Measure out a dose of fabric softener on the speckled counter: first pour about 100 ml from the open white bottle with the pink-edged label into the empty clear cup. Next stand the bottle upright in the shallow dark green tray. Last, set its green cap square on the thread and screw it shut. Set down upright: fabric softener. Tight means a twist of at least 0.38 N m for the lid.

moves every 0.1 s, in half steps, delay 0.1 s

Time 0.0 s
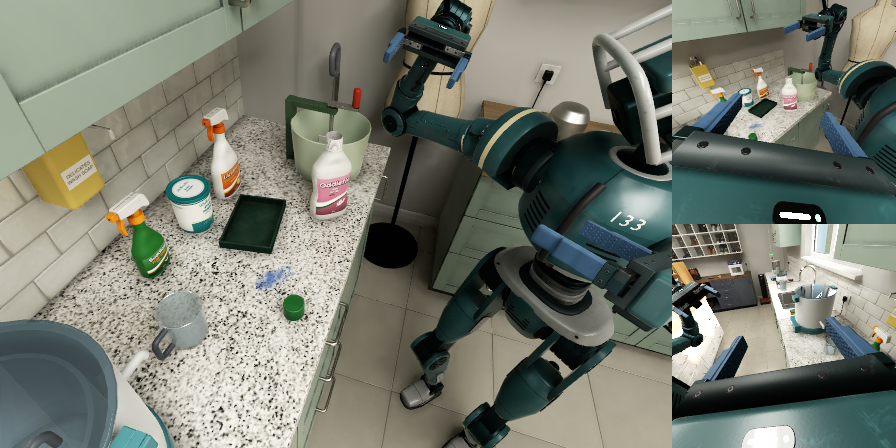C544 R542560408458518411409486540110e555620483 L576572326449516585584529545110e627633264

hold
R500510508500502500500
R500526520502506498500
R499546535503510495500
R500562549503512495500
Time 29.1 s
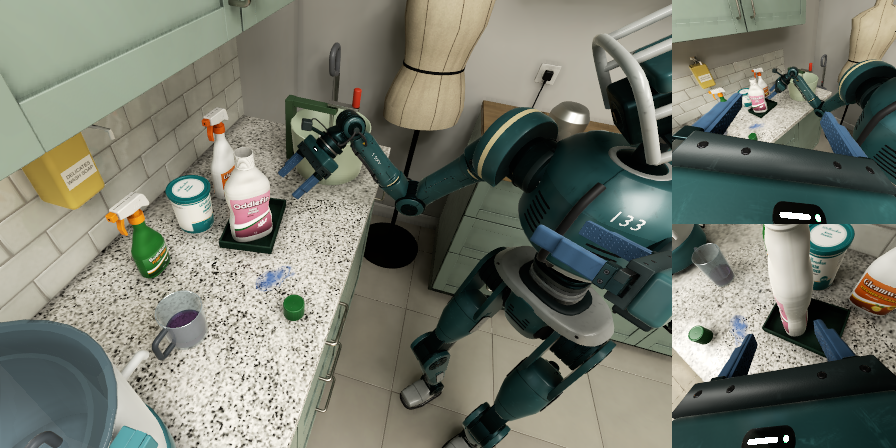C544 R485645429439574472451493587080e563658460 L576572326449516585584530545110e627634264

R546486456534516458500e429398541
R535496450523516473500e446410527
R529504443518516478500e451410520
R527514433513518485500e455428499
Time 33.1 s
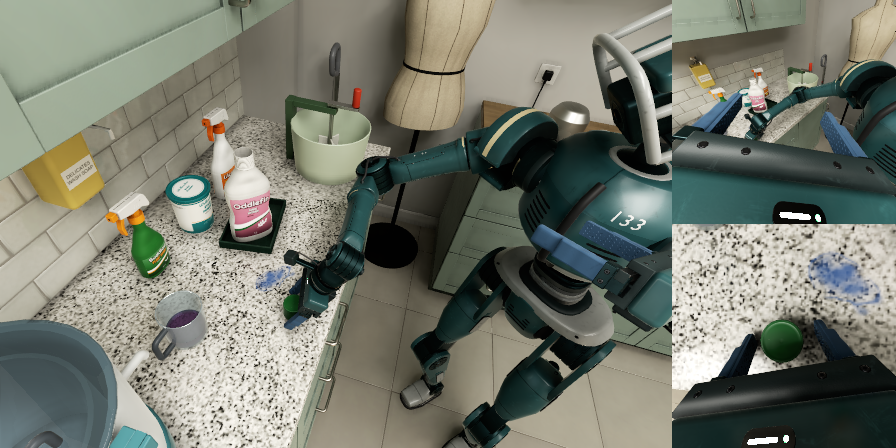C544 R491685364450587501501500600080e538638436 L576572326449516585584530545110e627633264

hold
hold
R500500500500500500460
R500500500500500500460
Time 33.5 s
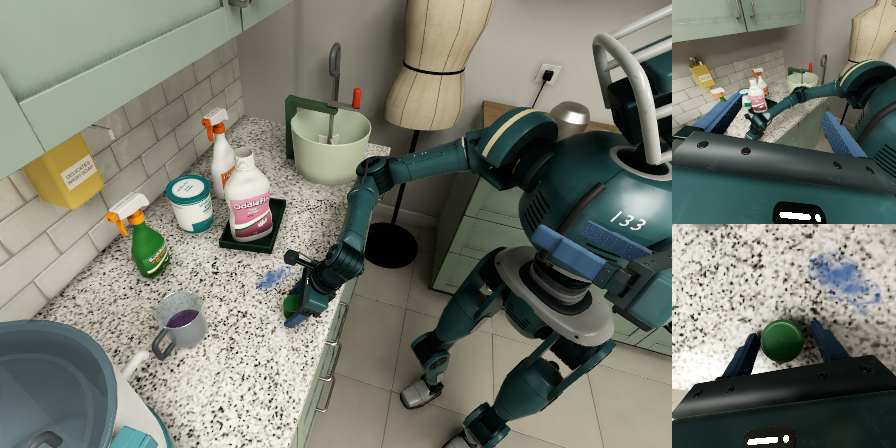C544 R491685364450587501501500600068e538638436 L576572326449516585584529545110e627633264

R500500500500500500460
R500500500500500500460
R500500500500500500490
R500500500500500500490
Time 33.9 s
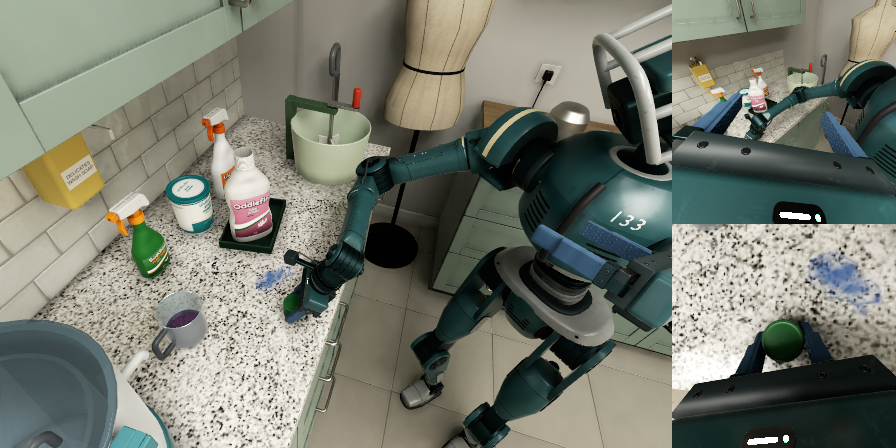C544 R491685364450587501501500600048e538638436 L576572326449516585584529545110e627633264

R500500500500500500490
hold
hold
hold
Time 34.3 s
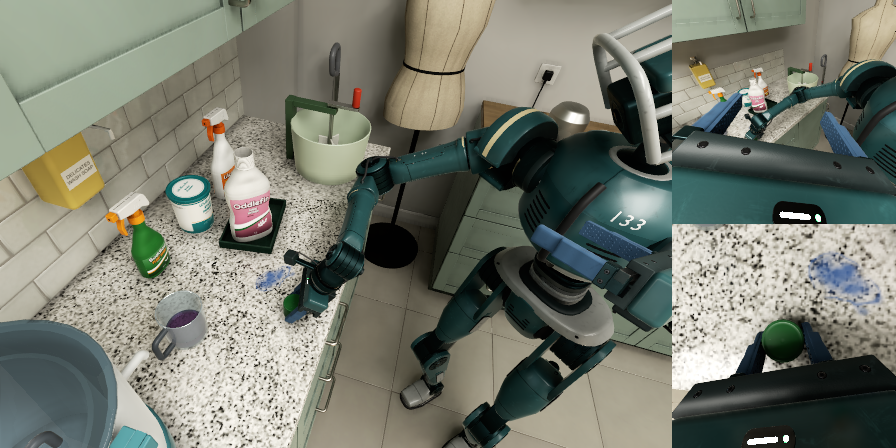C544 R491685364450587501501500600048e538638436 L576572326449516585584529545110e627633264

hold
R500480500
R498458502
R497436513500498500500
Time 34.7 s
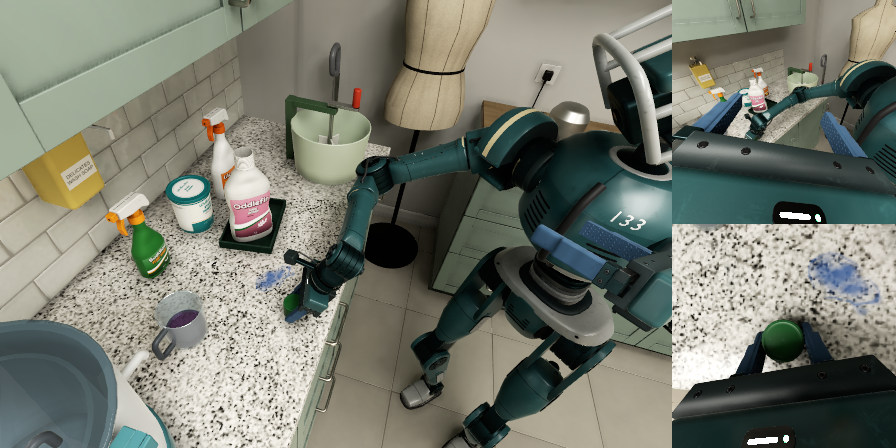C544 R491683364450587501501500600048e537637437 L576572326449516585584529545110e627633264

R495424526500494500500
R491422547500490498500
R487426566500486498500
R483430577500484498500
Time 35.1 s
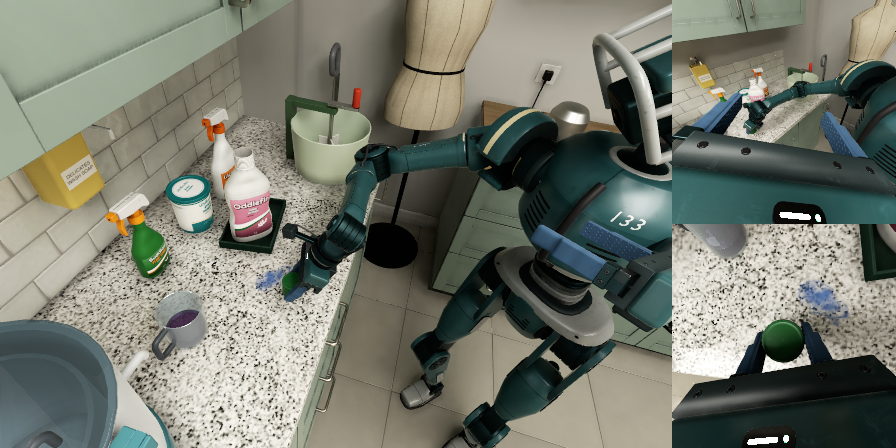C544 R490668370450587499497500600048e536631443 L576572326449516585584529545110e627633265

R482430579500482498500
R484432579502482498500
R484432581502484500500
R484434579500484500500
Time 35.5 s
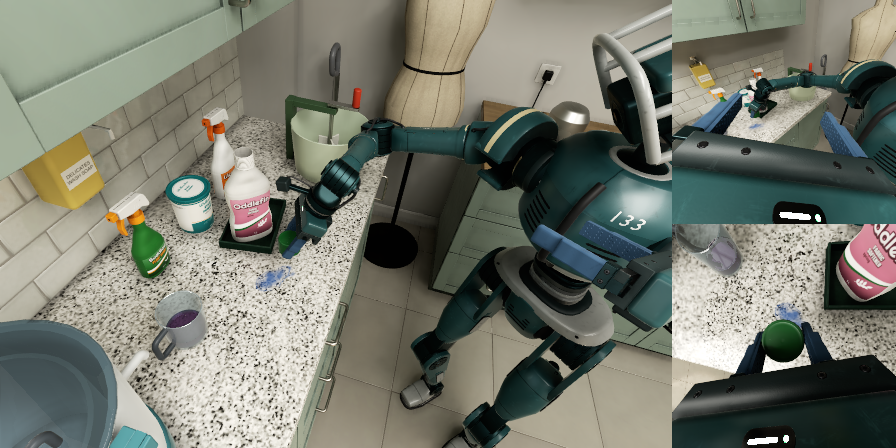C544 R486651389452587492482499598048e540619464 L576572326449516585584529545110e627633265

R484434579500482500500
R484432579500482500500
R484430581500484500500
R484432581500484500500
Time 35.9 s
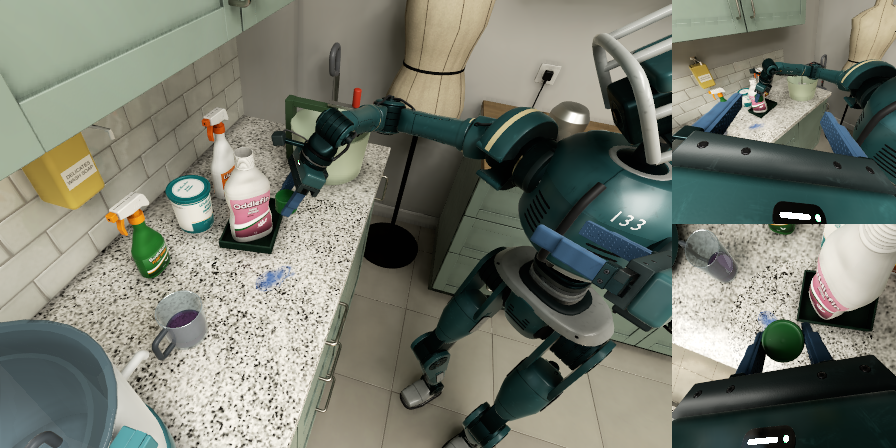C544 R483638404453587486470499595048e545613474 L576572326449516585584529545110e627633265

R484432581500482500500
R482432581500482500500
R481436577500484500500
R475442566498486502500
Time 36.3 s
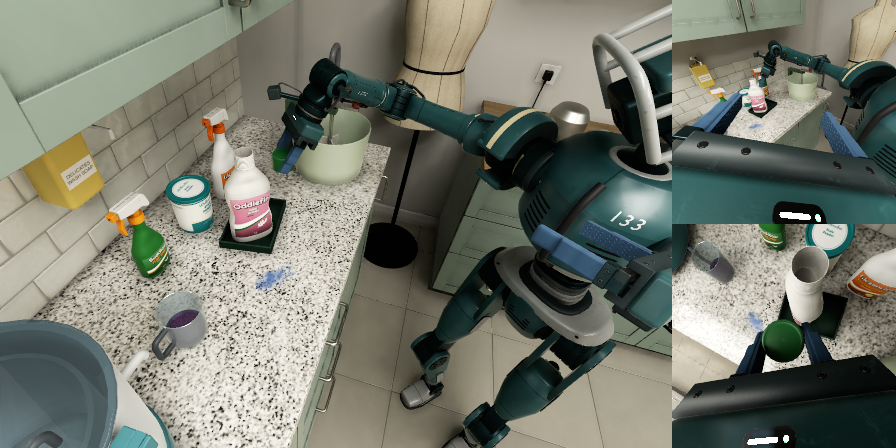C544 R478621424456587479457500590048e552606482 L576572326449516585584530545110e627633265

R468450552498486502500
R464472522
R465494497
R478502490502500502500
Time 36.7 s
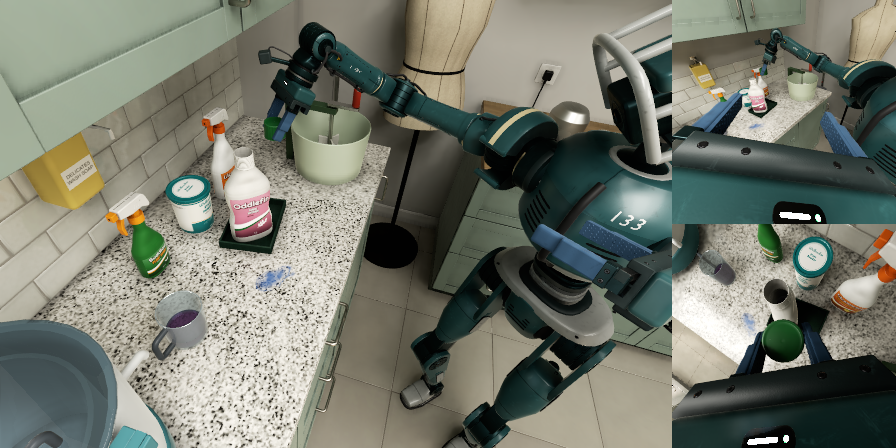C544 R471612433457587474450500586048e549606478 L576572326449516585584530545110e627633264

hold
R500500500
hold
R497502496
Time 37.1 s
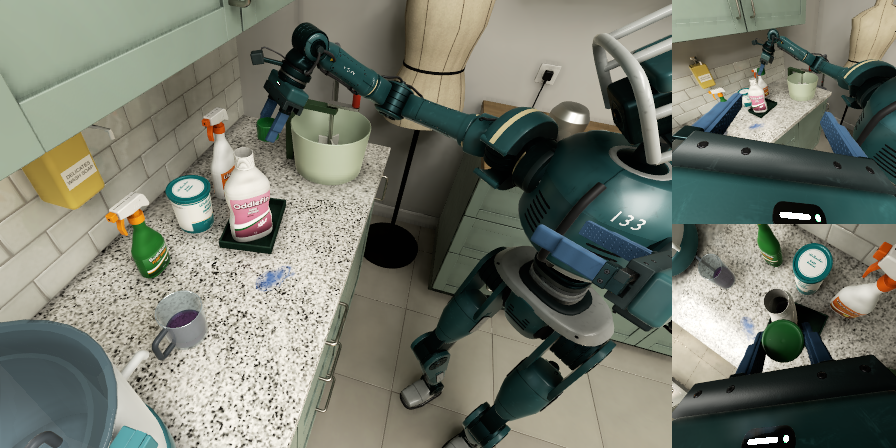C544 R469612432457587475449499586048e548606478 L576572326449516585584530545110e627633264

R482502481495500505500
R465504466490500512500
R456508464489500517500
R455512470490500520500
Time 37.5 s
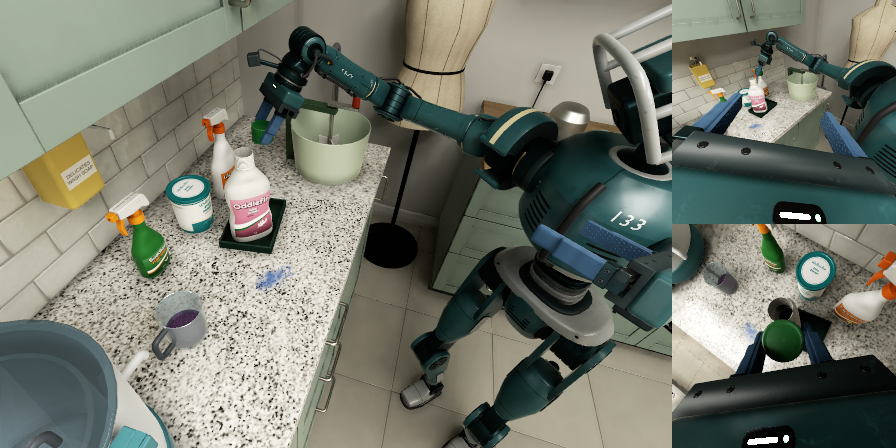C544 R466613428453584472449501586048e547607476 L576572326449516585584530545110e627633264

R466512483491500518500
R482510490493500514500
R493510495496500509500
R498512498497500505500
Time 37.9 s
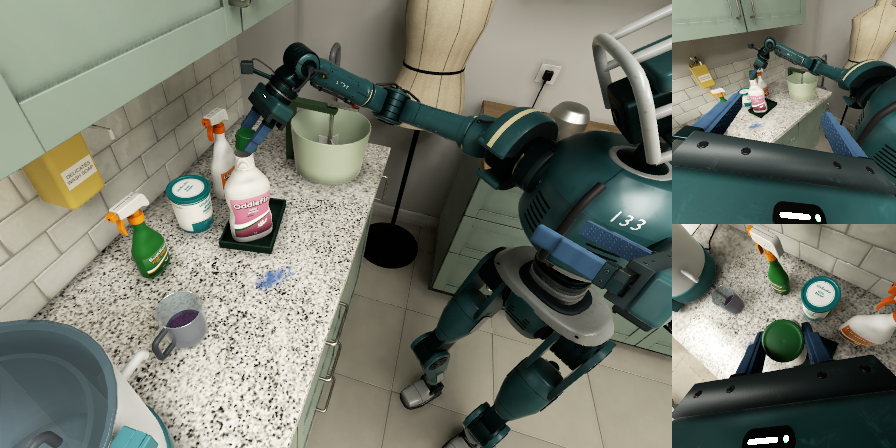C544 R458616423443575466449500586048e547609477 L576572326449516585584530545110e627633264

R498510498
R495506497
R493504495
R491504494
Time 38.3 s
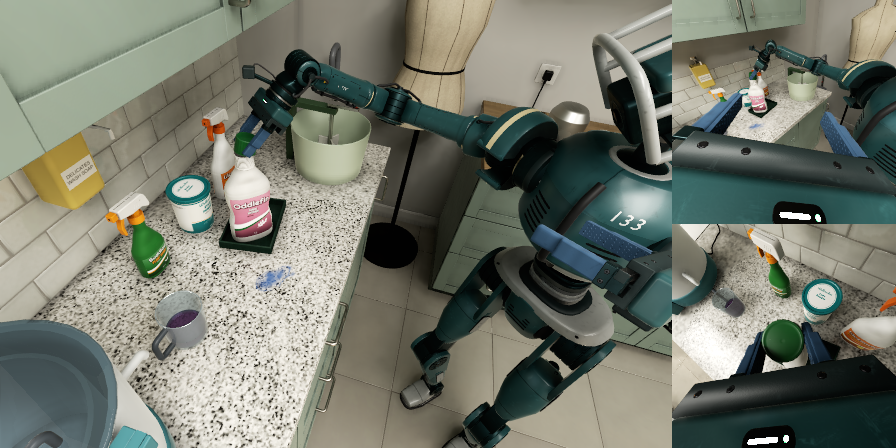C544 R458617423442574465449500586048e548610477 L576572326449516585584530545110e627633264

R493504495502500498500
R493504497505500493500
R493504497509500484500
R495504497514500477500
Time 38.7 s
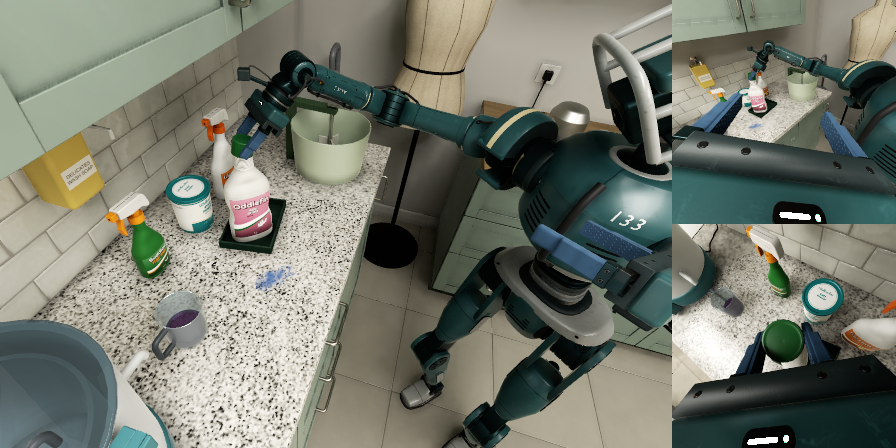C544 R456618422444576467449500586048e546610474 L576572326449516585584530545110e627633264

R497506496512500479500
R502508498509500484500
R504510501506500491500
R503510504
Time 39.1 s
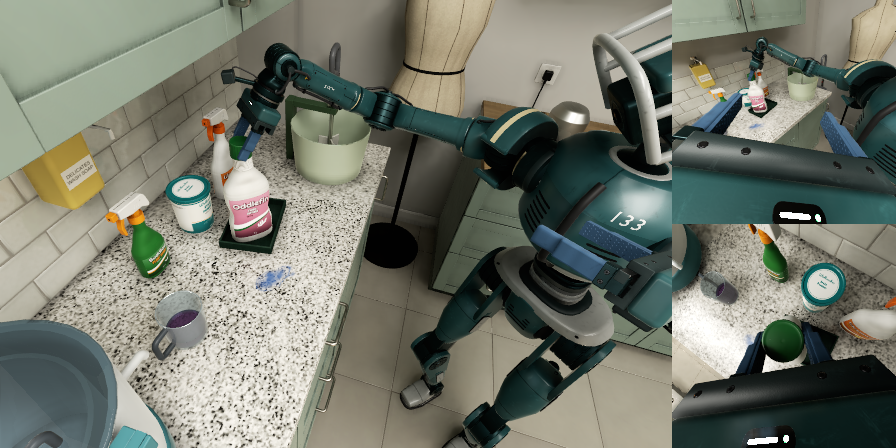C544 R455619421456586473449501586048e539608465 L576572326449516585584530545110e627633264

hold
R500502500
hold
hold
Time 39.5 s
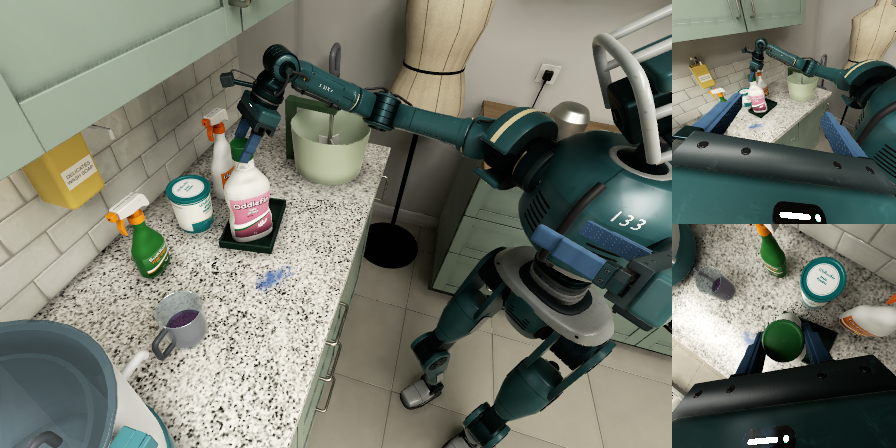C544 R456621422457587475449500586048e539608465 L576572326449516585584530545110e627633264

R500506500
R500516500
R500522500
R500524500
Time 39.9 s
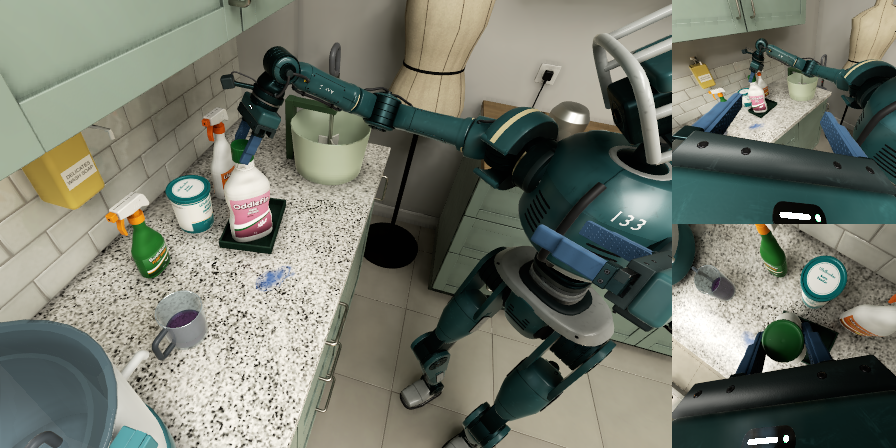C544 R456623422457587475449500586048e540609466 L576572326449516585584530545110e627633264

R500522500
R500520498
R500520498
hold
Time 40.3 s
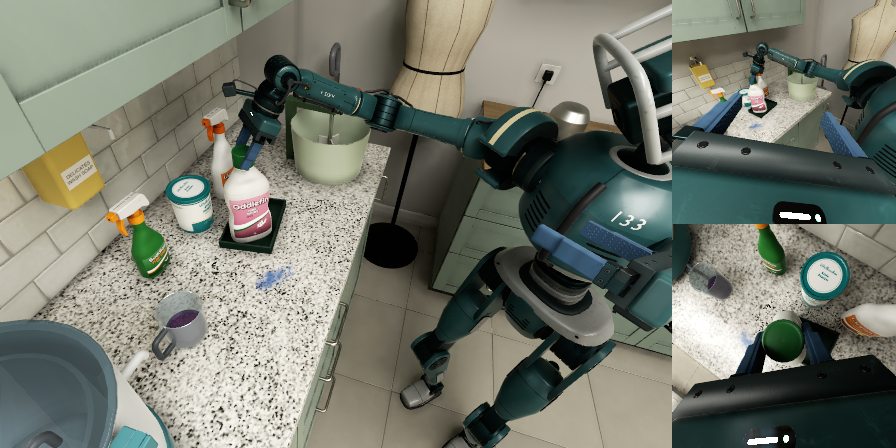C544 R456626422456586475449499586048e541610467 L576572326449516585584530545110e627633264

R498520502500506498500
R498520502499516496500
R496518503499526496500
R498518502499534496500
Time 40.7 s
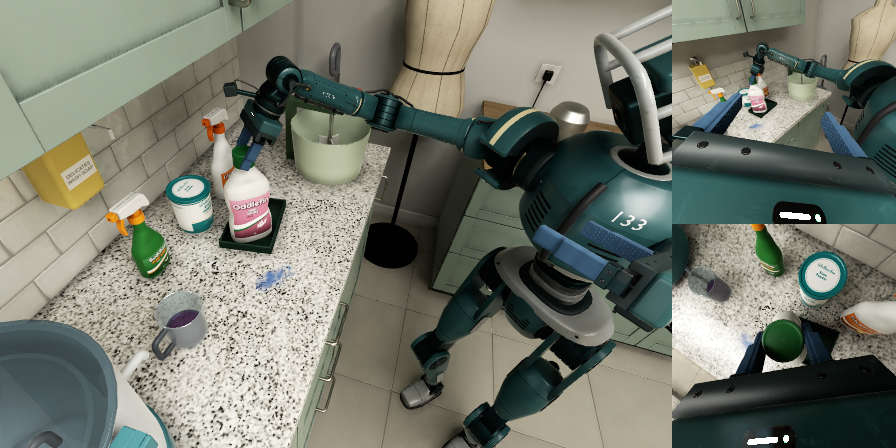C544 R456626422454586478456500590048e541610467 L576572326449516585584530545110e628634265

R498518502499538496500
R498518502499540496500
R498518502499540496500
R498518502499538496500
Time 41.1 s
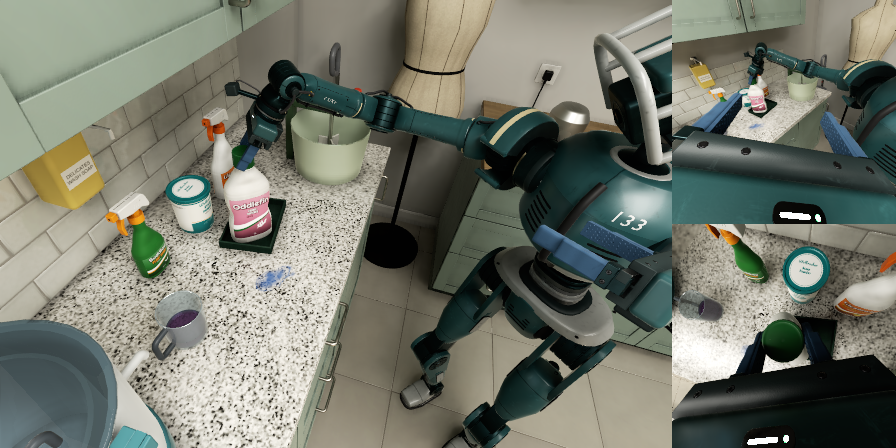C544 R456626423450586492483500598048e540610465 L576572326449516585584530545110e627633265

R498518502497538496500
R500518502498540498500
R500518502499540496500
R498518502497538496500
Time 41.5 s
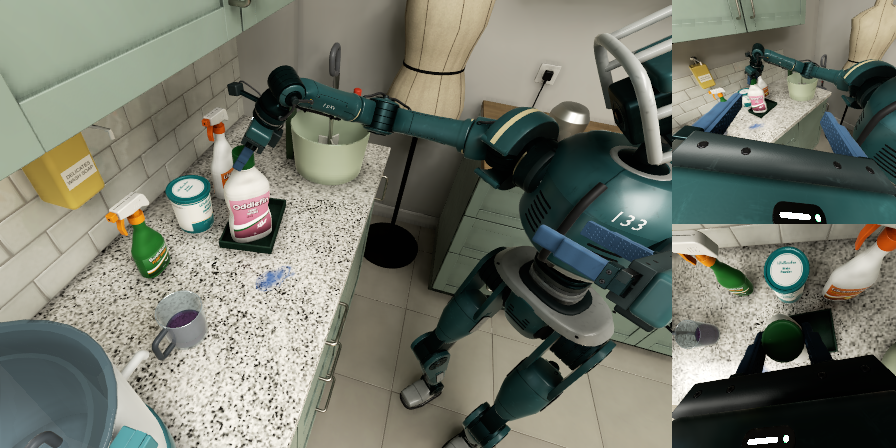C544 R456626423449586504507500600048e538610463 L576572326449516585584530545110e627633264

R498518502497538496500
R500518502497540496500
R500518502497540496500
R500516502497540496500
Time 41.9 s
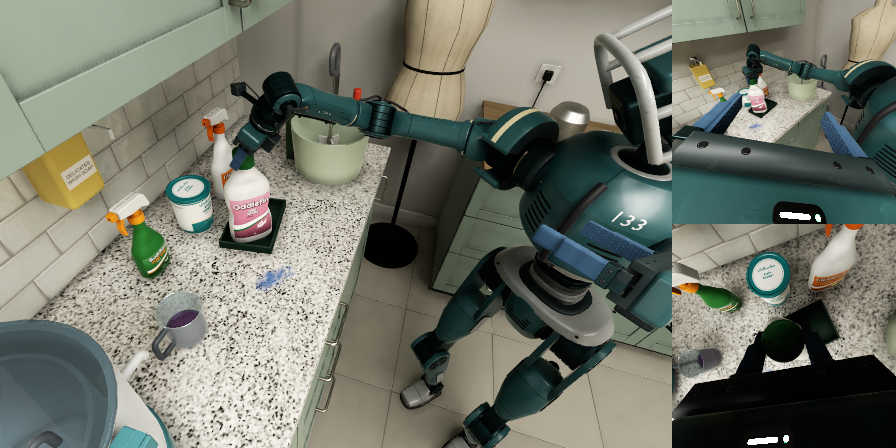C544 R456626424453586520539500592048e535610455 L576572326449516585584530545110e627633264

R500518502498538498500
R500518502498538498500
R500516502495540497500
R500516502495540497500
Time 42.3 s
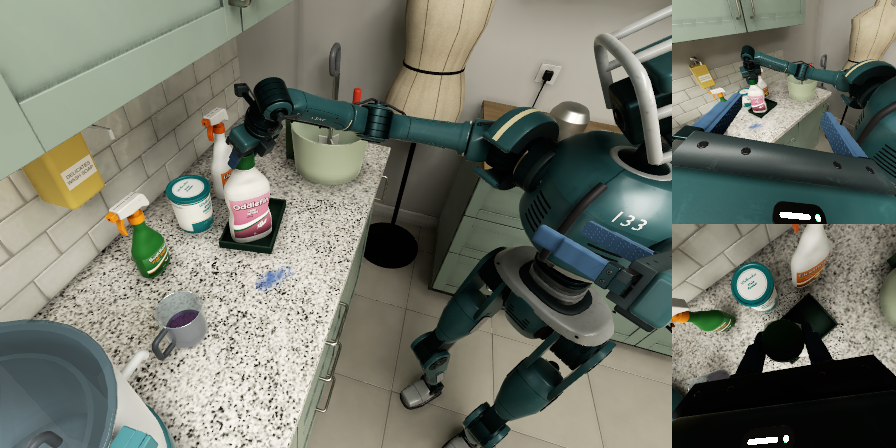C544 R456626424459586531560500580048e533609450 L577572326449516585584530545110e627633264

R500516502498538498500
R502516502498538498500
R500516502496536499500
R500516502496532499500
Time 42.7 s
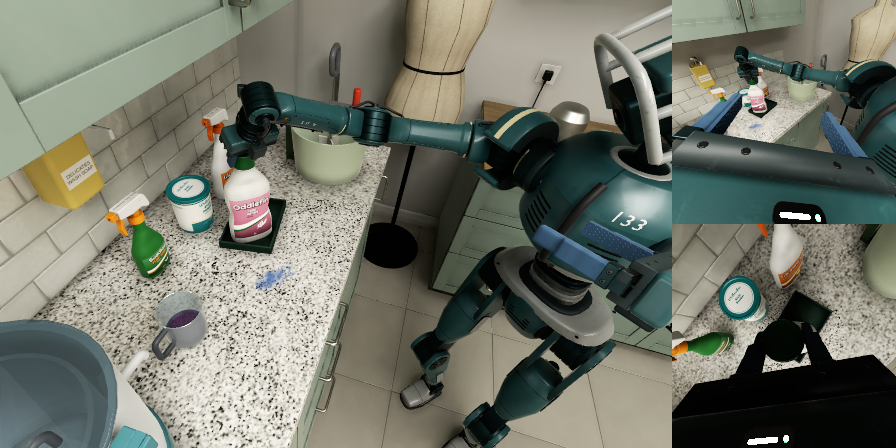C544 R457626425471586542582500557048e530606440 L576572326449516585584530545110e627633264

R500516500498522498500
R500516500498512498500
hold
R498516500
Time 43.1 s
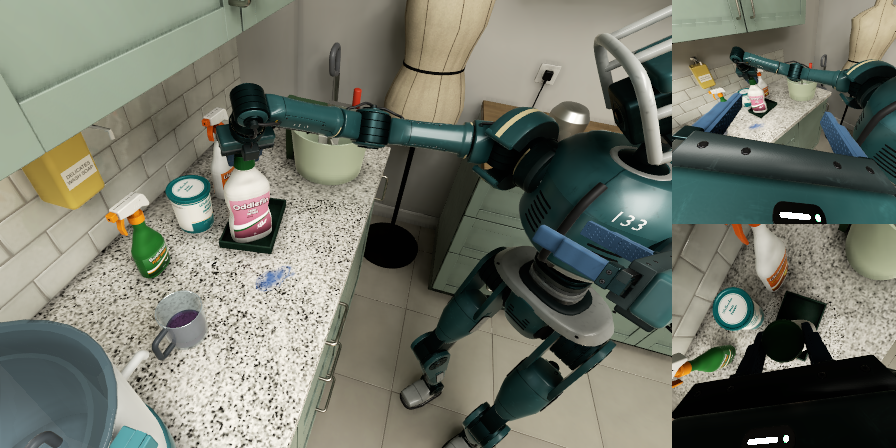C544 R457626425477586546589500545048e529605437 L576572326449516585584530545110e627633264

hold
R498502500500500500500
hold
hold
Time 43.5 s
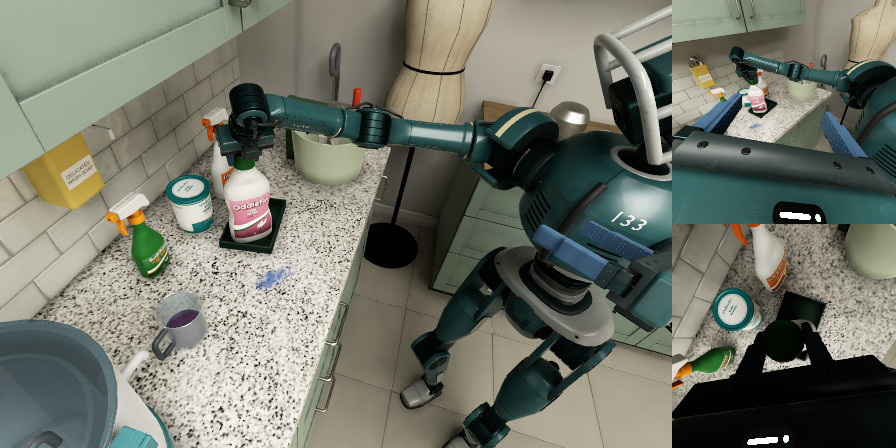C544 R457626425477586546589500545048e529605437 L576572326449516585584530545110e627633264

hold
hold
R500500500
hold
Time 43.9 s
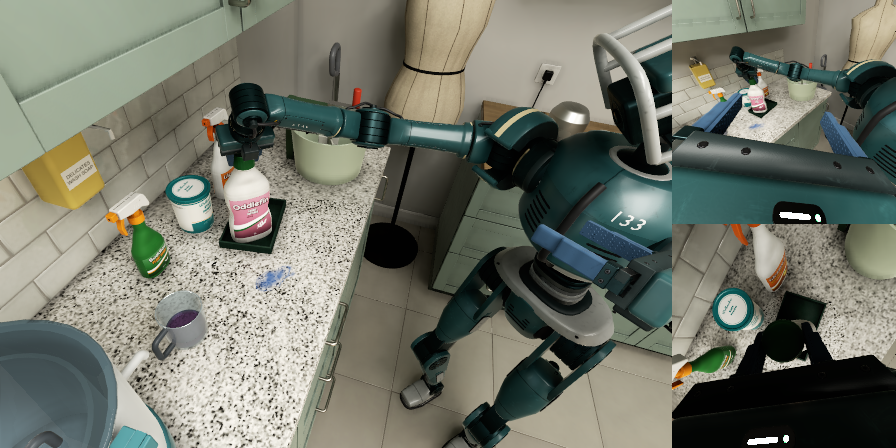C544 R457626425477586546589500545048e529605437 L576572326449516585584530545110e627633264

hold
hold
R500500500500500500517
hold
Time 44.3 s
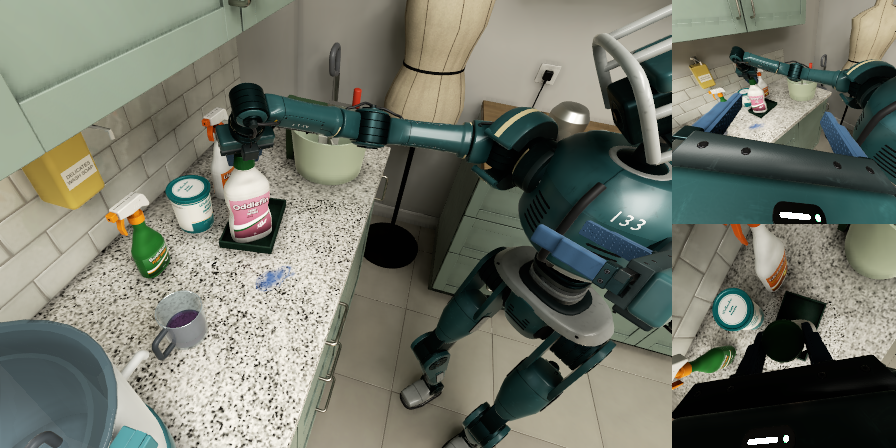C544 R457626425477586546589500545048e529605437 L576572326449516585584530545110e627633264

hold
hold
R500502500500498500500
R498506500498484498500e502500522
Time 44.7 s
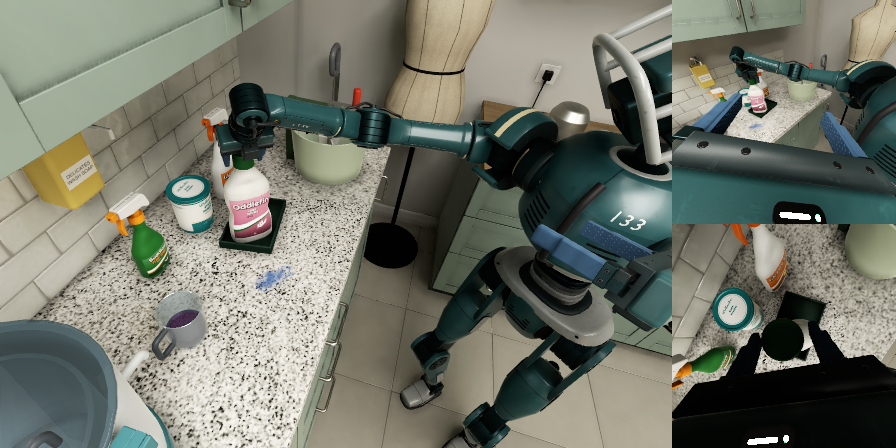C544 R457626425477586546589500545065e529605437 L576572326449516585584529545110e627633264

R496512499498468498500e510498547
R496508499498450500500e516494570
R498502498498434500500e520494578
R497500496498428500500
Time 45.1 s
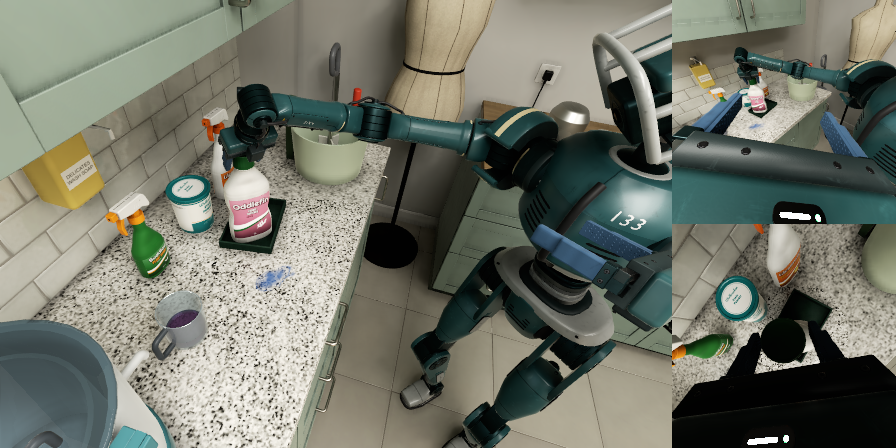C544 R456627424465587536573500569065e532604451 L576572326449516585584529545110e627633265

R497500496500426500500
R497498496500426500500
R497498495500428500500
R499498494500428500500
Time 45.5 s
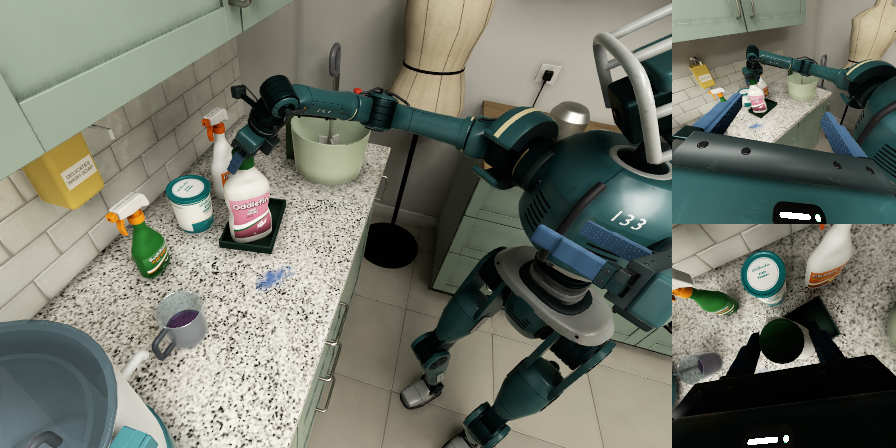C544 R456627424453587516531500595065e537605461 L576572326449516585584529545110e628633265

R499498496500426500500
R500498498498426500500
R500500498500430500500
R501498496500444500500
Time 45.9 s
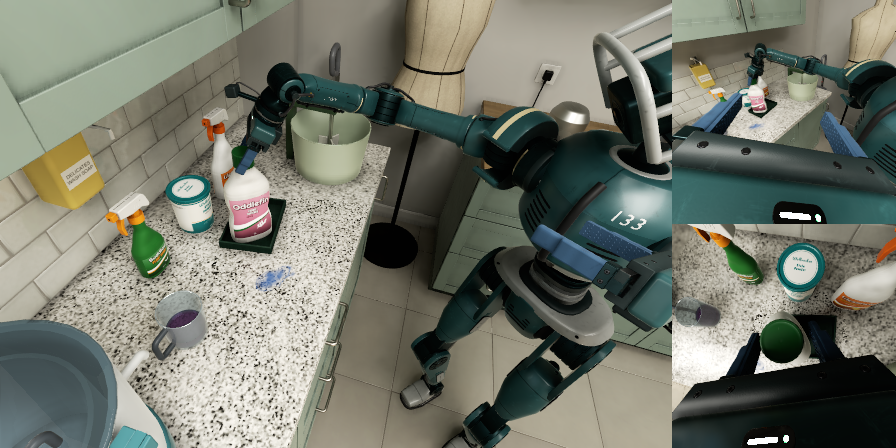C544 R456627423452587488476500597065e541606469 L576572326449516585584529545110e628633265

R501498496500462500460
R500500500500480500460
R500500500500494500460
R500500500500500500460
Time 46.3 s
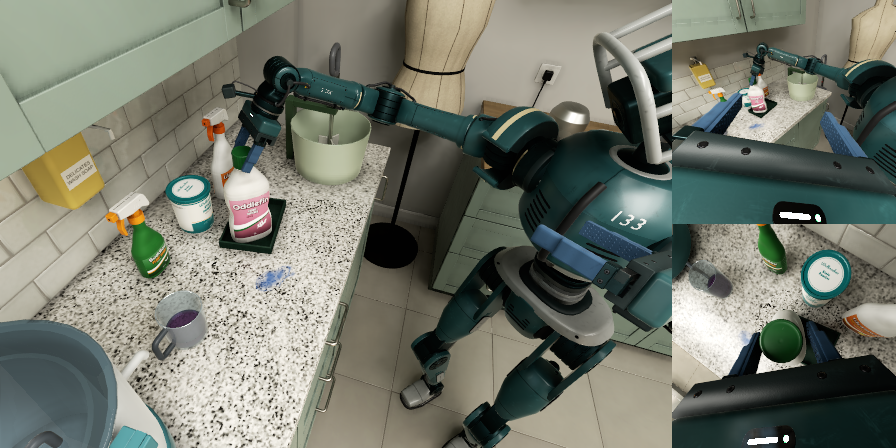C544 R456627422458587474448500585056e542606469 L576572326449516585584530545110e628633265

R500500500500500500490
R500500500500500500490
R500500500500500500490
hold
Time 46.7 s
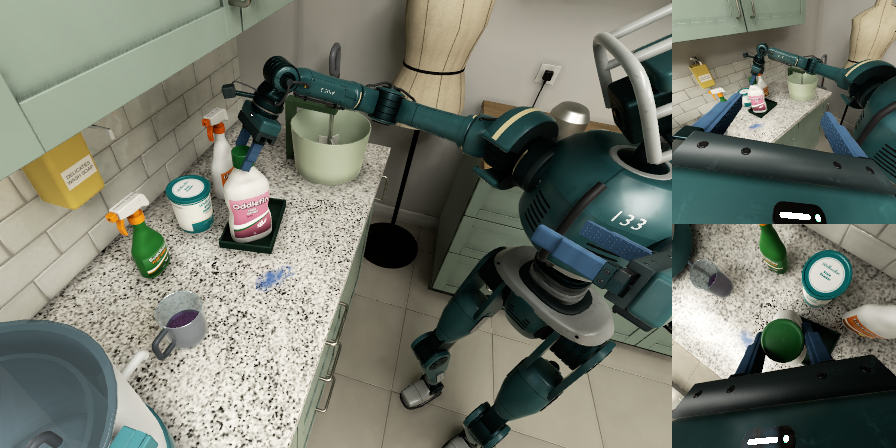C544 R456627422458587473447500585049e542606469 L576572326449516585584530545110e628633265

hold
hold
hold
R500502500500506500500
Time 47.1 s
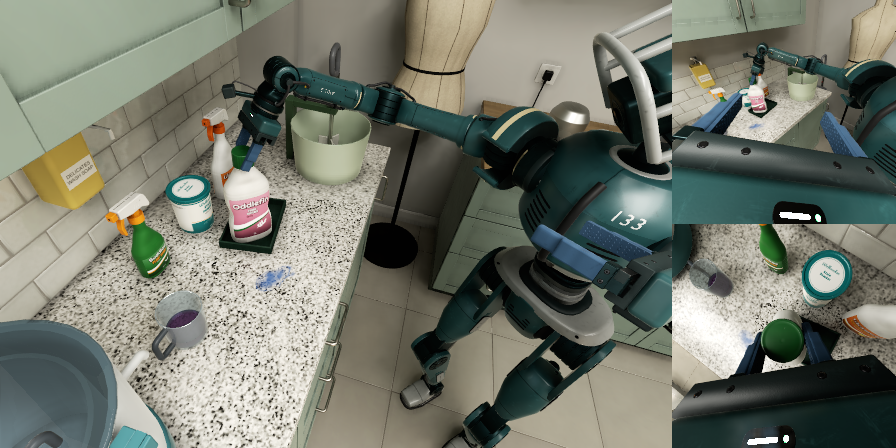C544 R456627422458587473447500585049e542606469 L576572326449516585584530545110e628633265

R498508502500516500500
R498514502500526500500
R498520502500534500500
R498522502500538498500
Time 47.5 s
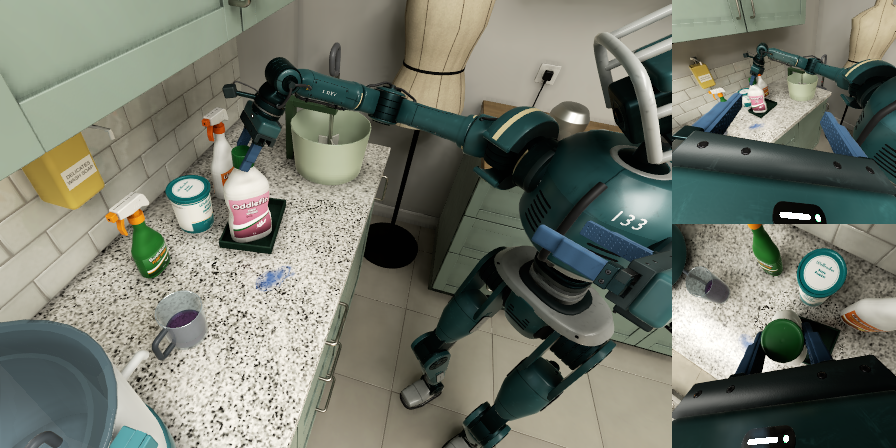C544 R456627422455587478457500590049e542606470 L576572326449516585584530545110e628633265

R496524503500538498500
R496526503500538498500
R497526505500538498500
R497526505500538498500
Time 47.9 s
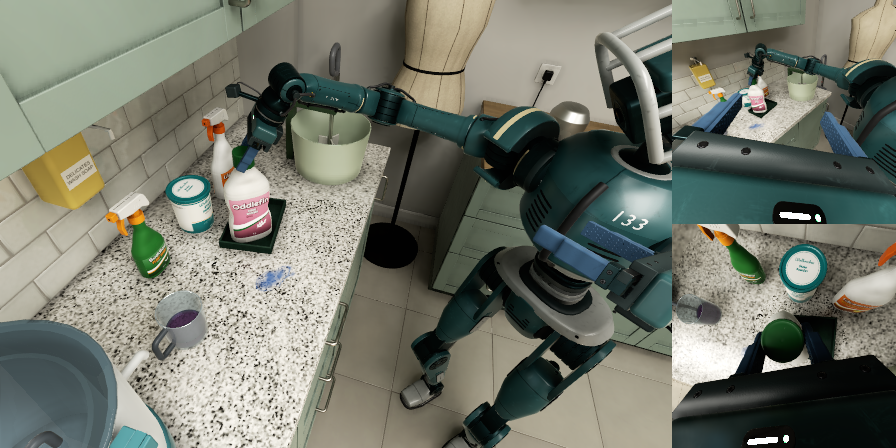C544 R456627423450586494487500599049e540606467 L577572326449516585584530545110e628633265

R496526503500538498500
R499526504500538498500
R499526504498538498500
R497526505497538496500
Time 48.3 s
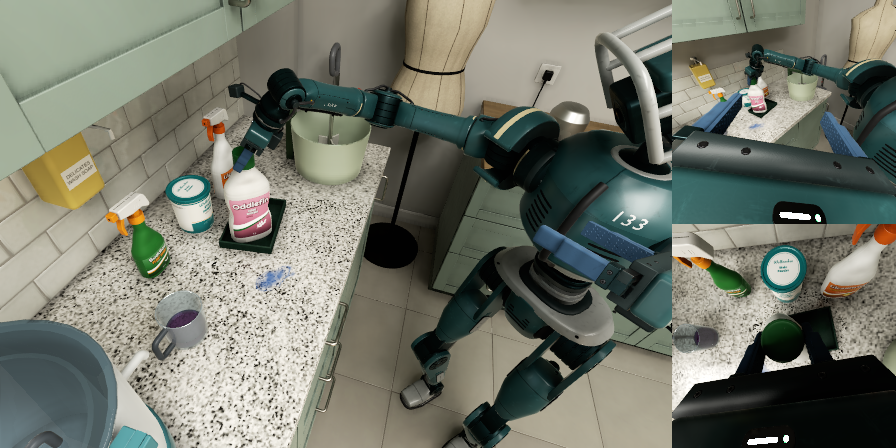C544 R456627423449586506511500599049e539606464 L577572326449516585584530545110e628633265

R496526503499540496500
R498526502500540498500
R498526502498538498500
R499526504497538496500
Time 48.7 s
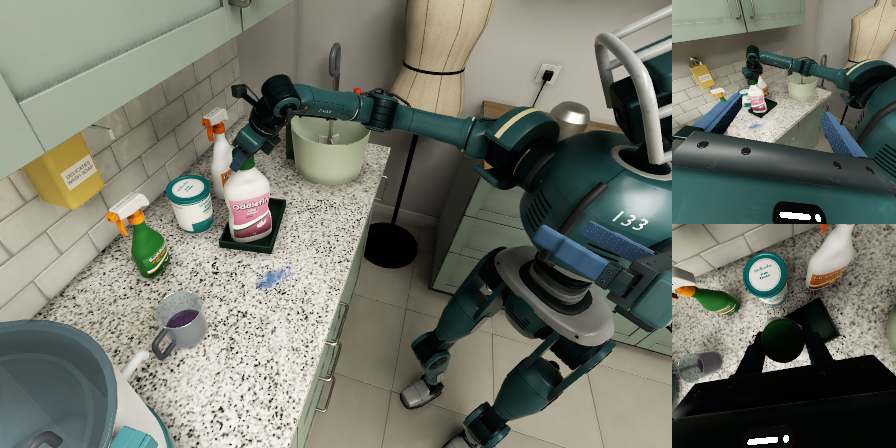C544 R456627424454586522542500591049e535605457 L577572326449516585584530545110e628633265

R498526502497538496500
R498526502498538498500
R498526502498538498500
R499526504496540499500
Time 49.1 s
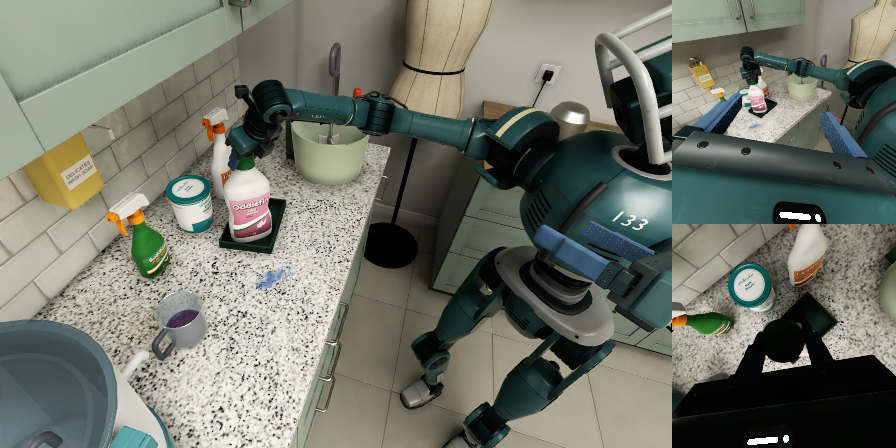C544 R457627424462586534566500575049e532604450 L577572326449516585584530545110e628633265

R499524504496540499500
R498524502498536498500
R498524500498530498500
R498524502498524498500
